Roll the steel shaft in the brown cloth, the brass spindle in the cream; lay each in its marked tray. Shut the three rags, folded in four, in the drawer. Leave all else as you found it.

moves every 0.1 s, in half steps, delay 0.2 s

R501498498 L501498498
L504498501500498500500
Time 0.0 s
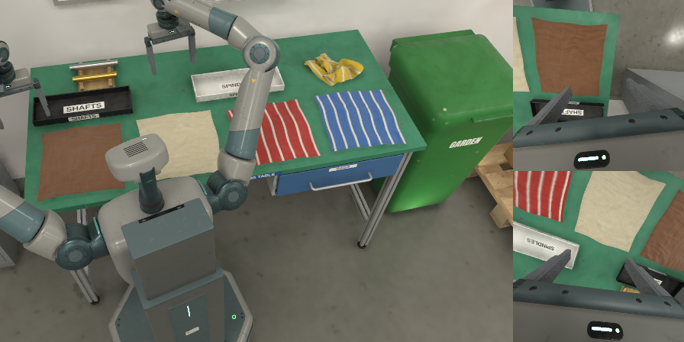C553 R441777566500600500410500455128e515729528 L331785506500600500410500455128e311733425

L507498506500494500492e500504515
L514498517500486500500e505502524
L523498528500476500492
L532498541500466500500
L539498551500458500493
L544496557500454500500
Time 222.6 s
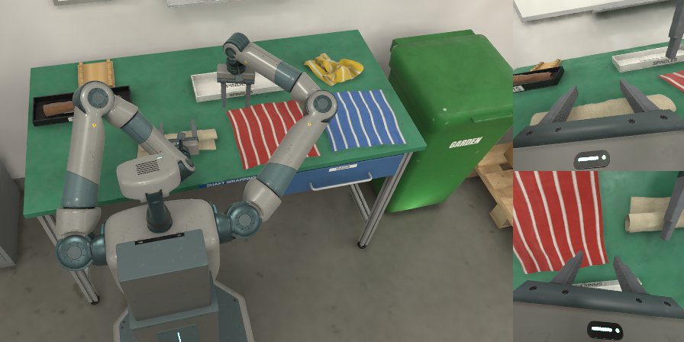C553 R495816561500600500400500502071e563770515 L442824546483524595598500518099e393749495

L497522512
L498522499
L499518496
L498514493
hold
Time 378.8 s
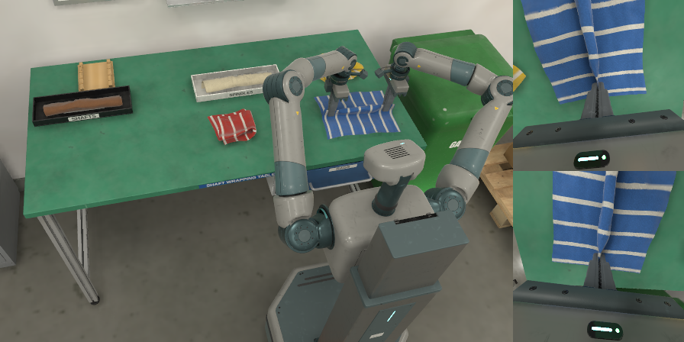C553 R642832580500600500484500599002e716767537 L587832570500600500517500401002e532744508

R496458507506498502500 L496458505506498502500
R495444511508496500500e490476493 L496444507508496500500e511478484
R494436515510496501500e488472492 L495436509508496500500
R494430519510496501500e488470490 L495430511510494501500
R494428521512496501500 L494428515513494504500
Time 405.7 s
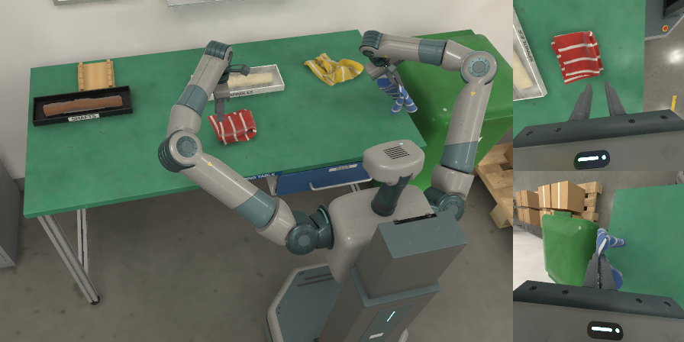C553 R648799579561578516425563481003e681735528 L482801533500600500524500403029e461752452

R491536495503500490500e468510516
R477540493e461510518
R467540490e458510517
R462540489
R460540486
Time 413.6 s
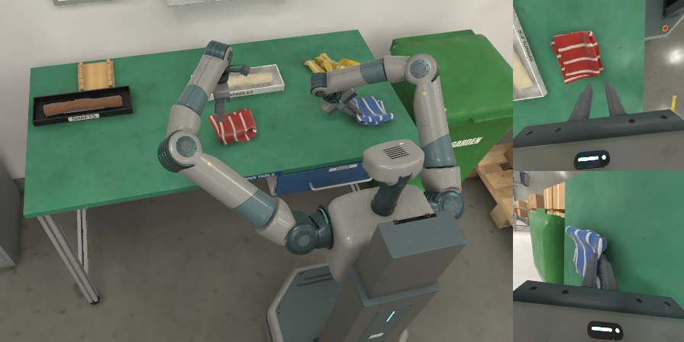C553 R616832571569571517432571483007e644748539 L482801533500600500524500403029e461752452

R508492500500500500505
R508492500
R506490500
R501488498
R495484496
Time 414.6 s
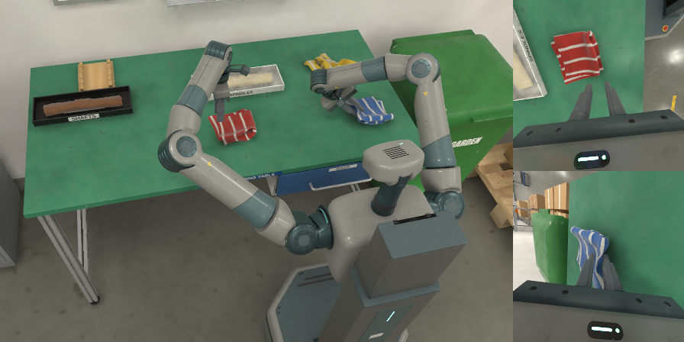C553 R615827571569571517432571483020e644746538 L482801533500600500524500403029e461752452

R477468500498500508500
R477464508497500516500
R481462515497498524506
R483458524496498534500
R483454530496496543500
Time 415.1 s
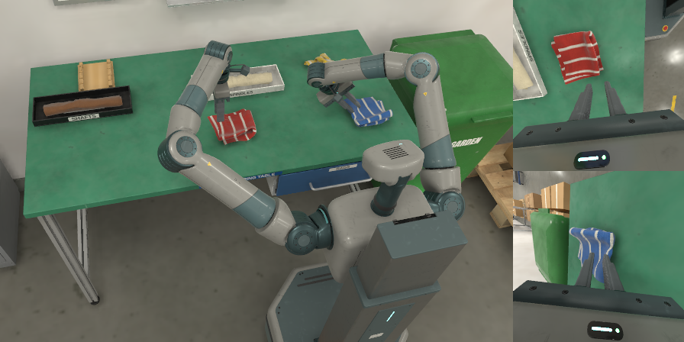C553 R610822571565574517428567482021e642744536 L482801533500600500524500403029e461752452

R483452537495496544503e572492504
R484452541495496546506e569496506
R487456552495498544500e564504508
R492458564496498543500
R498462579499498539500
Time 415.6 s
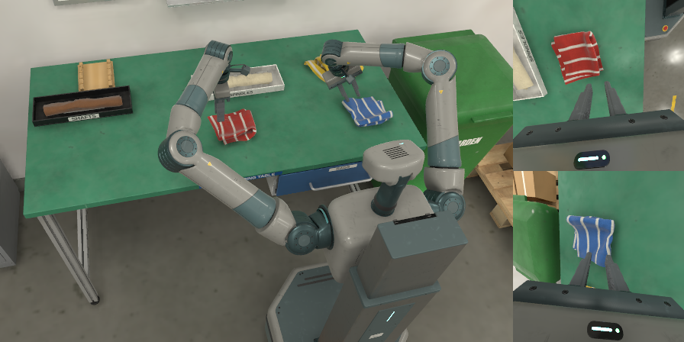C553 R605812579540591515412542478032e657742536 L482801533500600500524500403029e461752452

R501464588499498537505
R503468595499498537500
R503468597499498537500
R503468595500498535500
R503468588501498532500e511532520
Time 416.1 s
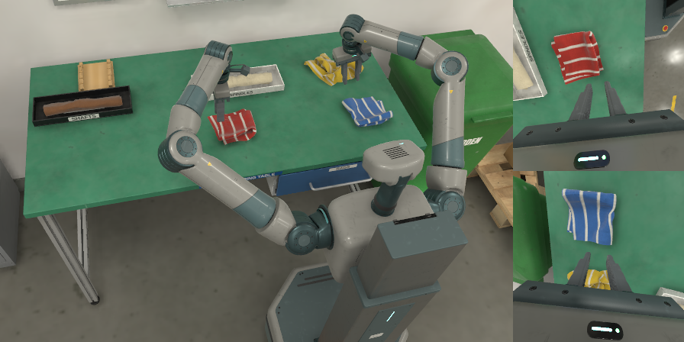C553 R605806593517598513405520477037e665746539 L482801533500600500524500403029e461752452

R503474570503498526500e501522517
R502480551503500520503
R502488530
R502492513500500506500
hold
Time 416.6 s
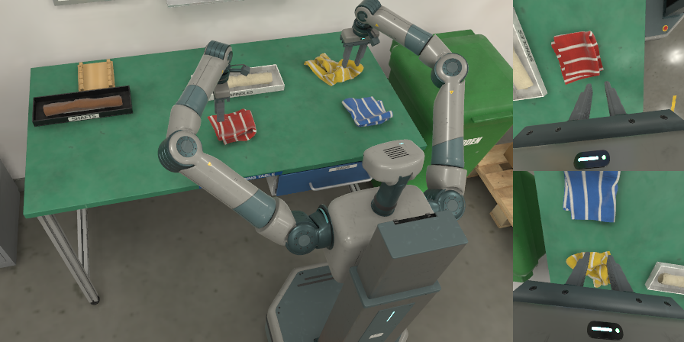C553 R605801608499599513403502476040e668751543 L482801533500600500524500403029e461752452

hold
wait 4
R507498498500504500500 L508498502
R513498500499510502500 L513498506501500498500
R521496498497520503500 L523498515
R532496499496528505500 L531498522503498497503
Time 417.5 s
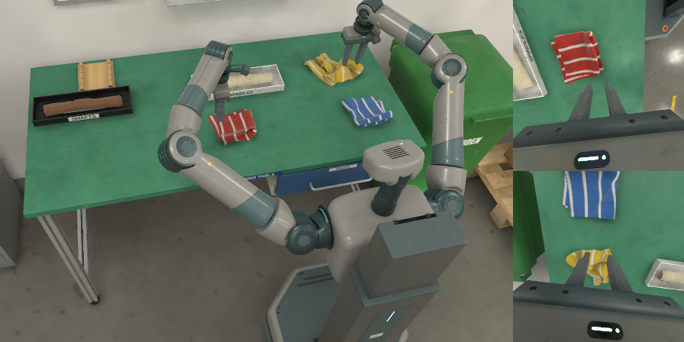C553 R605801610497599513403500477040e668752544 L482801533500600500524500403029e461752452

R540494497494538507500 L541498531505498497500
R549494498494546507500 L548498537506500495500
R551492496493550508500 L553496540507500496500e523486536
R553492497493552508500 L554496543507500496500e525486536
R555492497493552508500 L556498544507500496500e527486537
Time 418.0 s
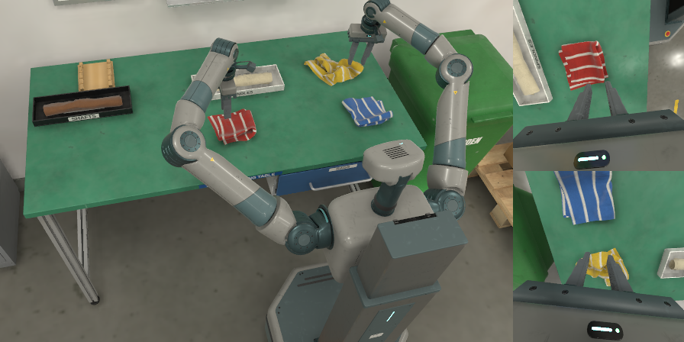C553 R611800610496599511400496499040e672751543 L489801538502600502524502403032e463751456

R555492497491552508500 L556498544508500494503
R552492499491552508500 L556498544
R551492498491552508503 L554498543506500493500
R553492497491552508500e529496492 L554498543506500493500
R555492497491552508500e530494490 L554498543508498494500
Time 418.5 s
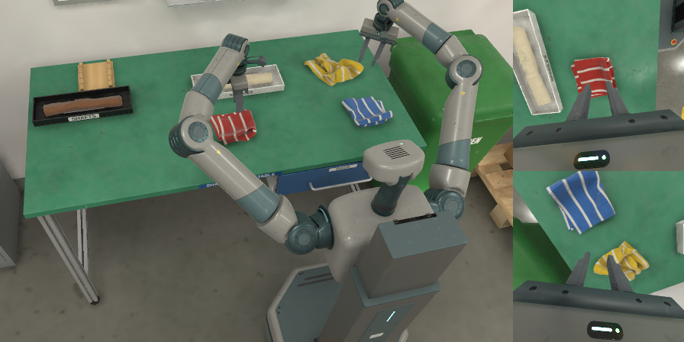C553 R621799609494600508406492534042e679751542 L499801547505600507525505403035e467749462

R553492497493552508500e532496491 L554498543507498496500
R553492497493552508500e529498494 L554496543507500496500
R551492498493552508500 L554498543507500496503
R552492499491552508500 L554498543508500494500
R552492499491552508500 L554498543508500494500
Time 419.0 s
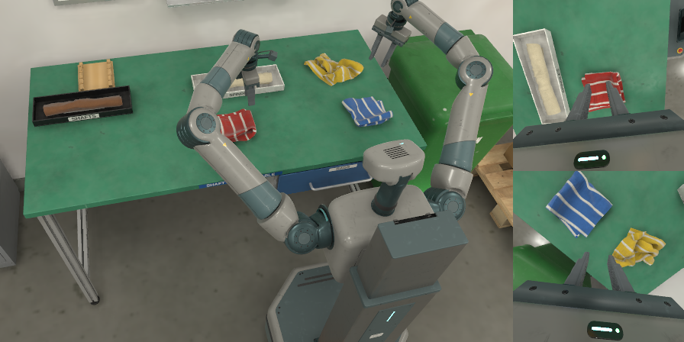C553 R631798609491599505424490564043e687750539 L509801556508599511525508404037e472747469

R551492498491552508500 L554498543508500494500e531496538
R551492498491552508500 L554498545e534494539
R547492497491552508500 L557500546506500495500
R540492497492552506500 L561502549506498493500
R534494497492552506500 L565506555506498493500
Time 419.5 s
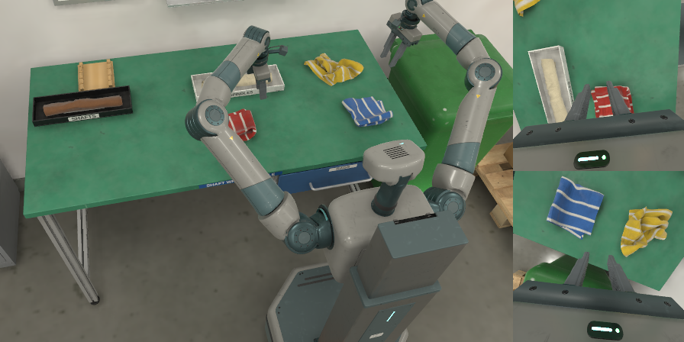C553 R641797610487599503452490587043e693750537 L520801565512598515526512404038e477747476

R523496499490552505500 L570510558507498492500
R517496499490552505500 L575514564507500492500
R513498500488552505500e494498500 L580514567507500492500e553510561
R509498498488552505500 L582516570507500492500
R507498498488552507500e498508508 L582516570507500492500
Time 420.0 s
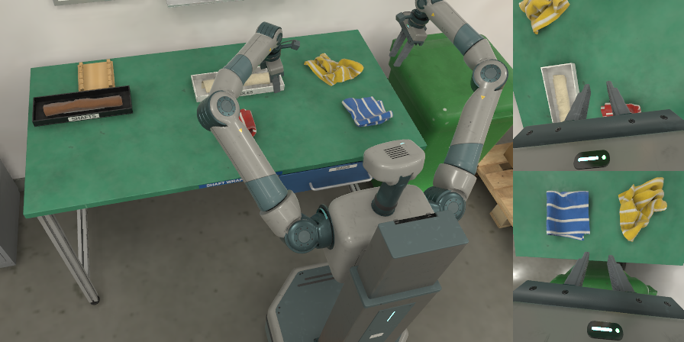C553 R647796610484599502486495599043e698750535 L533803576516597519527514405038e485747486

R506496500488552507500 L582516570507498492500
R506498500488552507500 L582516570507498492500
R508498500488552505500 L582518570507498492500
R507498498488552505500 L582516568507500492500
R507498498488552505500 L582516568507500492500
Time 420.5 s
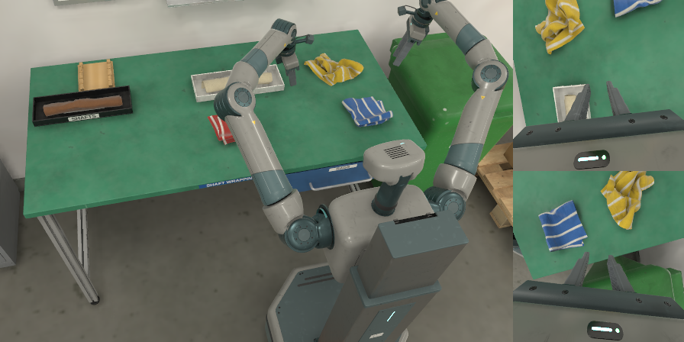C553 R648796610480598500521504598043e698750535 L549806590521595522528516405038e496750498

R507498498488552505500 L582516570507500492500
R506498500488552505500e508516509 L582518570507498492500e579532559
R506496500488550505500 L582518570507498492500
R506498500488550505500 L580516569507498492500
R506498500490546505500 L573514563506500493500
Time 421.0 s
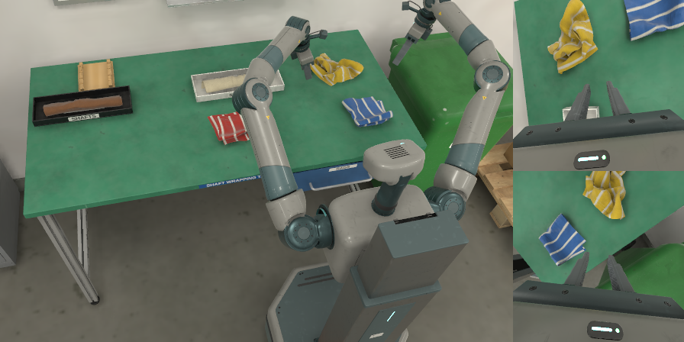C553 R650796610477597500553513584043e700750535 L565810604526593525530517406038e509755509

R502498499490542505500 L565512555506500493500
R501496498493532504500 L550510542
R501496498495524503500 L535506529504500495500
R501496498498514501500
L508500507
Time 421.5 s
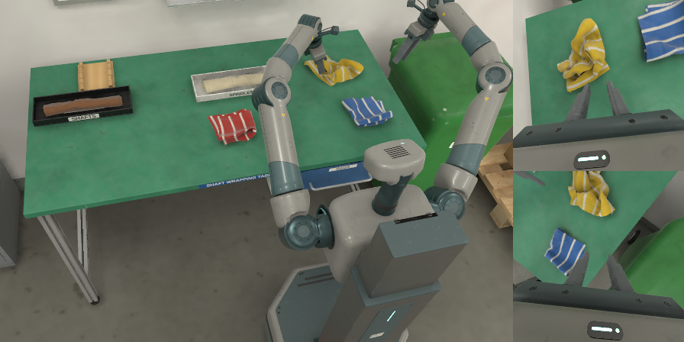C553 R651796611473596500575520563043e702751534 L579813617530591528531519407038e525763519

L502498501
hold
hold
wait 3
R495498494 L495498494
R493498494
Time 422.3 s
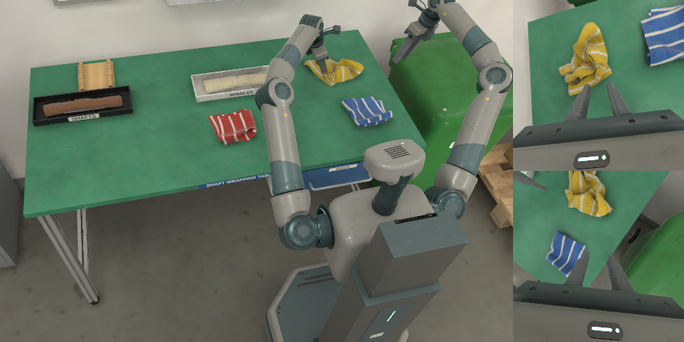C553 R651796611473596501576521561043e703751534 L580813618531591529531519407038e527764520

hold
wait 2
L497498497
hold
L497498497500500500503
L501502498499500502500
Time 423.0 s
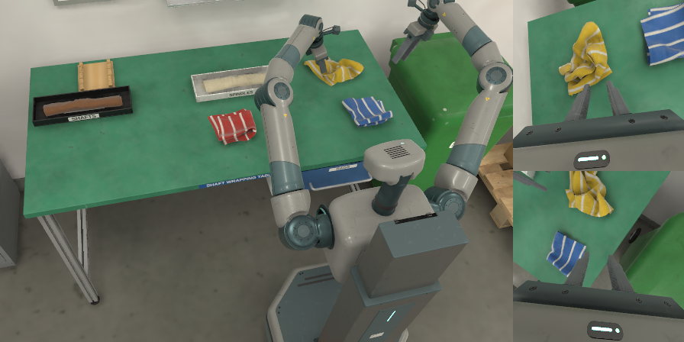C553 R651796611473596501576521561043e703751534 L580813617531591529531519407038e526763520

L506508502499500504500
L513522506498502508500
L519534512497504512500
L524544517494506513500
L525548520494506515500
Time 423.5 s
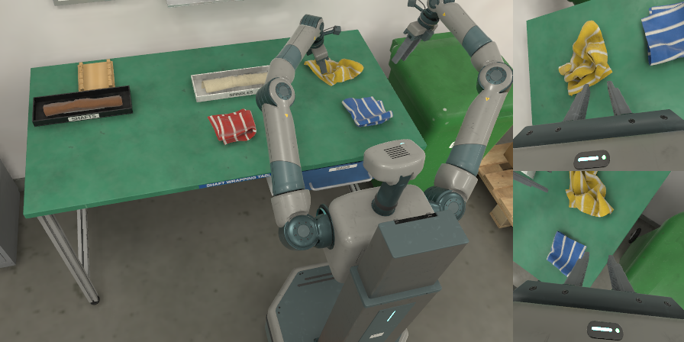C553 R651796611473596501576521561043e703751534 L580815618530591528530519407041e528764520

L523546515494504513500
L519544512497502512500
L513540506498502508500
L507536504
L504534501
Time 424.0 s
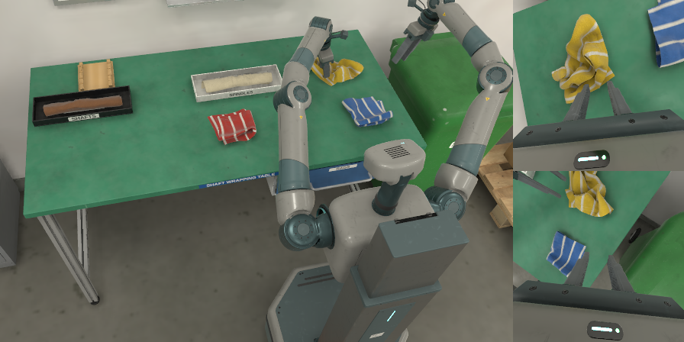C553 R651796611473596501576521561043e703751534 L585824622522595523526517405041e544774526

L500534500
L501528498
L499520498502500501491
L499512496
L499508496500500500482
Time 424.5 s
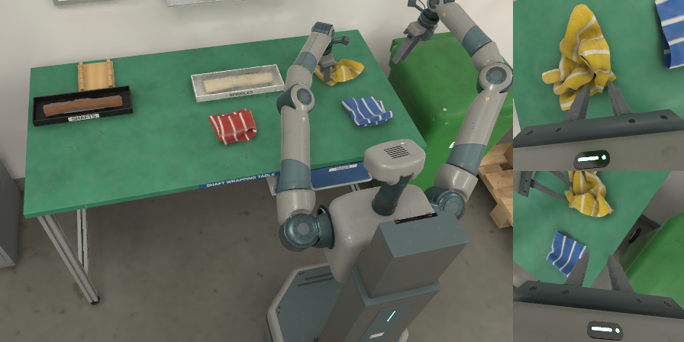C553 R651796611473596501576521561043e703751534 L586831623521595523525517405041e545776527

hold
L499504498500500500490
hold
L498502499500500500494
L496500499500500500494
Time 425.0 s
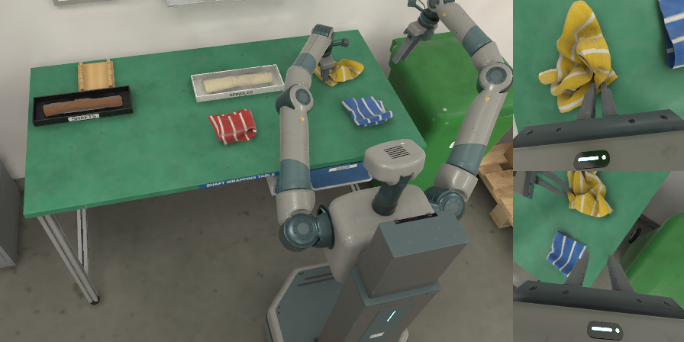C553 R651796611473596501576521561043e703751534 L586833623521595523525517405012e544777527

L498502499500500500495
hold
L499500498
hold
hold
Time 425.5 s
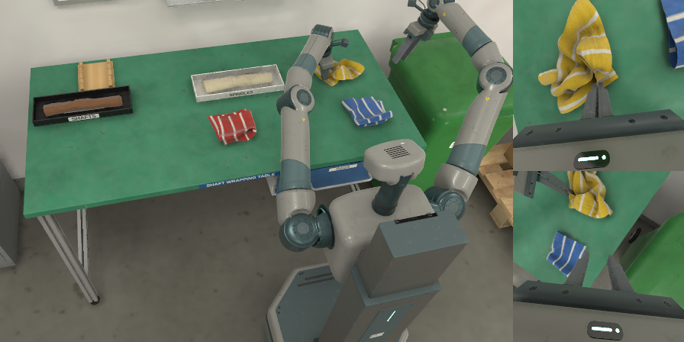C553 R651796611473596501576521561043e703751534 L586833624520595523525517405002e545778528

hold
L497494497
L494490498502500501500
L490482499504500501500
L485472500506502502500
L479462500510502503500
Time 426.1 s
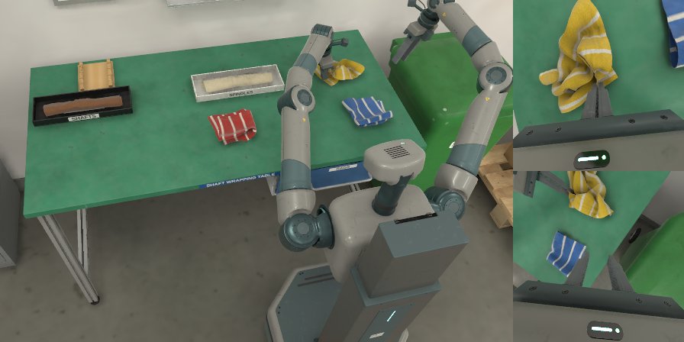C553 R651796611473596501576521561043e703751534 L586833624520595523525518405002e546778528

L477454501510504503500
L474448503512504503500
L474448503512504503500
L476452503510504503500
L479458502510502503500
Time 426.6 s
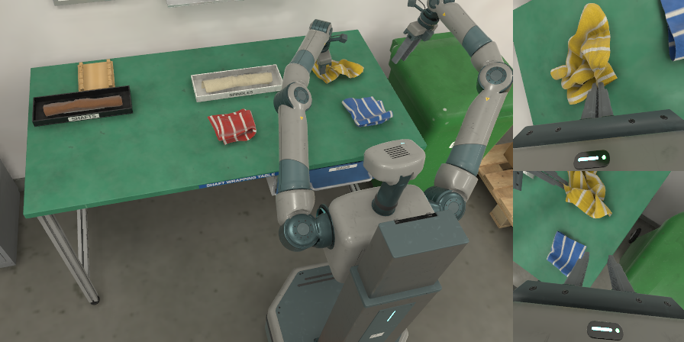C553 R651796611473596501576521561043e703751534 L582826625519594528522524405002e542774526

L484468499508502502500
L488478499
L492484498
hold
hold
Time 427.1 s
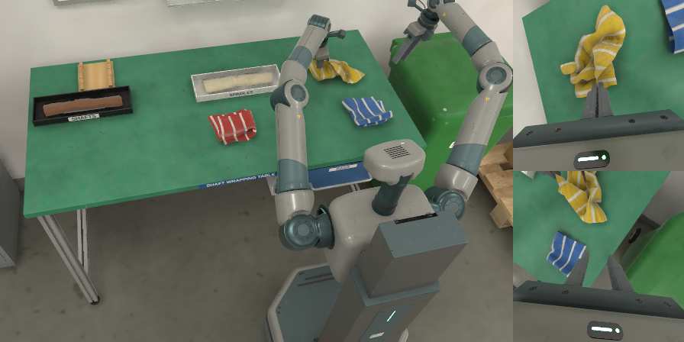C553 R651796611473596501576521561043e703751534 L579819626518593533520529406002e539769524

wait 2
L494494498502502501500
L489488501505502504500
L481476509509504505500
L473466513512504508500
L463456518516506509500
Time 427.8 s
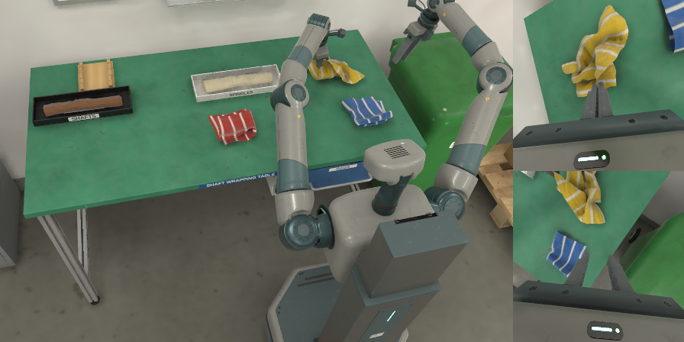C553 R651796611473596501576521561043e703751534 L578818627518593533520530407002e539769524

L458448523518506511500
L453442526519508512500
L450440527521508513500
L450444523519510512500
L445450517517510513500
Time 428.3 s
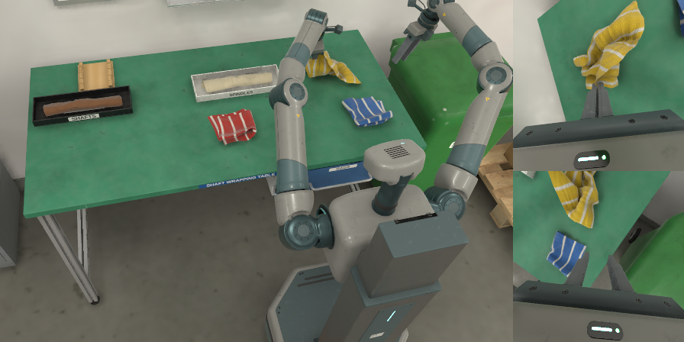C553 R651796611473596501576521561043e703751534 L571809631513590542513541410002e538765522

L441458510515512513500e481484492
L435464502511512514500
L429470494509514513500
L427474487505514512500
L423478486505516512500
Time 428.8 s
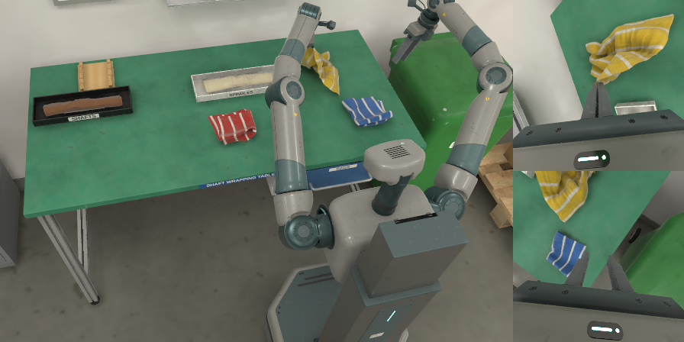C553 R651796611473596501576521561043e703751534 L561801635509586550504550414002e534762520

L425478484503516511500
L425480484502516513500
L427480485502516513500
L432482484503514511500
L437484486503512511500
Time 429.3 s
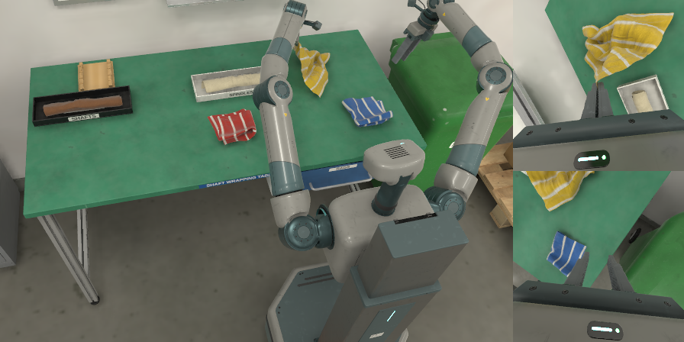C553 R651796611473596501576521561043e703751534 L547796633507585552491552415002e524759516

L451486488502510509500
L465490490
L481492494501504504500
L489496495
hold
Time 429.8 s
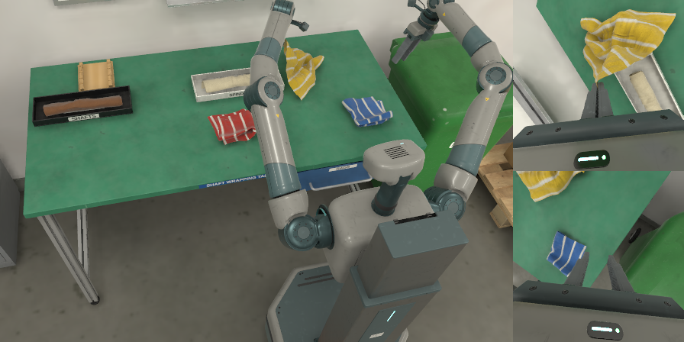C553 R651796611473596501576521561043e703751534 L536794631506585552480552417002e517758514

hold
hold
hold
hold
hold
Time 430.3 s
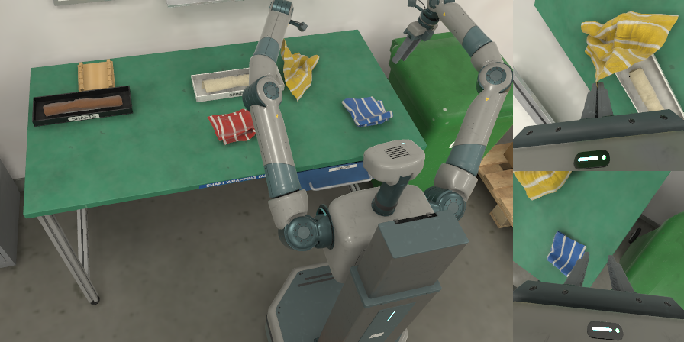C553 R651796611473596501576521561043e703751534 L535793631505585553479552417002e517758514

hold
R490500493502502499500
R479502486504504499503e506502500
R460508474509506498500
R442514464513510500500e527502487
R422520452517512499500e530500484
R408522444520516497500
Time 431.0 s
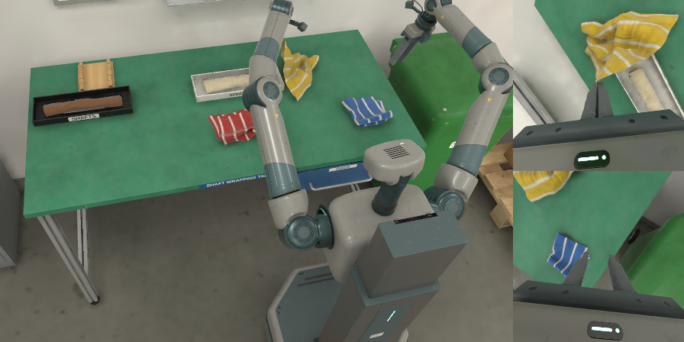C553 R647797609474596504578519560046e704751533 L535793631505585553479552417002e517757514

R399524439521516498500
R394524436523518499500
R394526434523516499500
R394526434523516499500
R394528434521516500500e449448481
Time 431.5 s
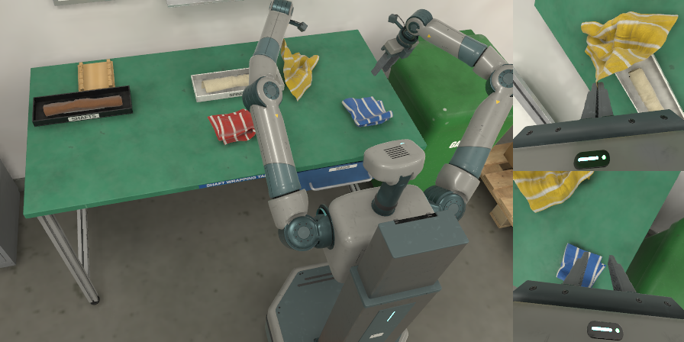C553 R629802598477595520584509553046e708748529 L535793631505585553479552417002e517757514

R391528437521516500500e432444482
R392530443521516500500e418448488
R389534451519514499500e414470510
R386536462516514501500e402482521
R383540472515512500500e390486526
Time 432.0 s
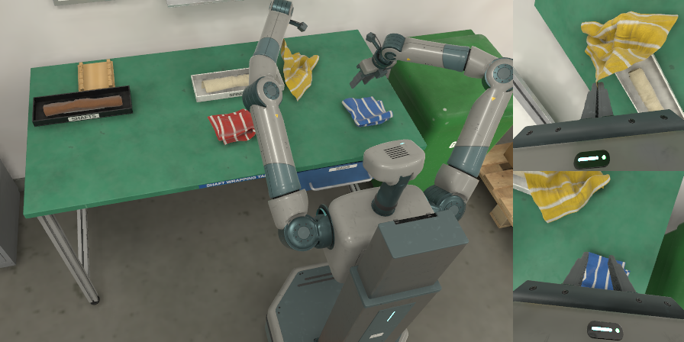C553 R609808587481591536590501544046e699738524 L535793631505585553479552417002e517758514

R381542480512510501500e377486522
R380544484512508501500e370488516
R379544485512508501500e365492513
R383544487512508501500e362498508
R391540487510508501500
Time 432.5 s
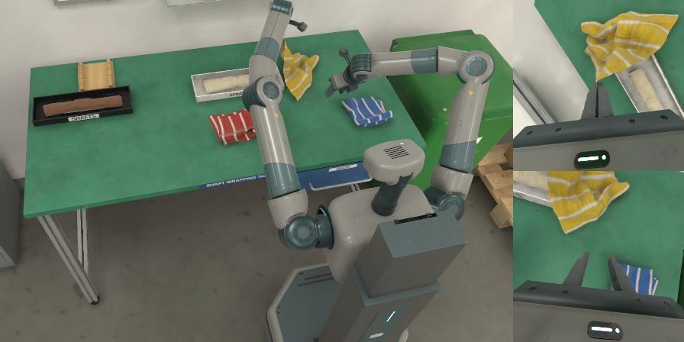C553 R586816582485588546593497537046e677733527 L535793631505585553479552417002e517757514

R403536488510508501500
R426528491
R448518493506504502500
R470510495
hold
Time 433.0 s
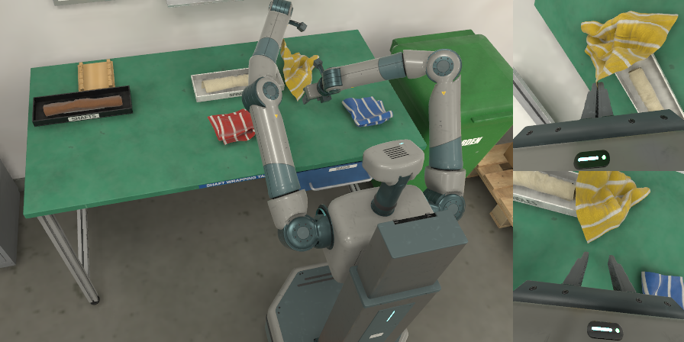C553 R566824580487584552595495532046e651733527 L534793631505585553479552417002e517758514

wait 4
R502498499
R504498499
hold
R504498499
hold
